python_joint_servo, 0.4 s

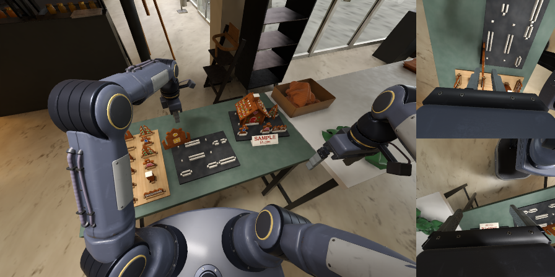R joints 23 -23 -5 113 -20 81 -26, 215 -394 1119, 0 0 -100, 0 100 0, 110. L joints -34 46 -24 71 -2 72 121, 546 73 1031, 0 0 -100, -97 -25 0, 26. Torso joints 533. Base. Camera 44 -10 1537, 59 -7 -81, -12 -99 0
right.servo_j([0.404, -0.407, -0.084, 1.981, -0.346, 1.408, -0.455])
right.gripper.move(0.110)
left.servo_j([-0.588, 0.795, -0.422, 1.236, -0.043, 1.256, 2.109])
left.gripper.move(0.026)
torso.move(0.533)
base.move(0.000, 0.000, 0.000)

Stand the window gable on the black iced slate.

left.servo_j([-0.543, 0.816, -0.432, 1.329, -0.035, 1.126, 2.096])
